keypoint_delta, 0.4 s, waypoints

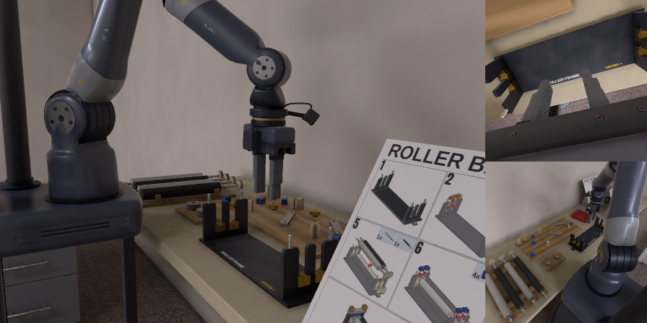R 47 192 806, -1 100 0, 48 0 -88, 43. Base. Camera 337, 0 17 99, 100 0 0

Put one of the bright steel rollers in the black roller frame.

R455499642502501501500501500 B500500500
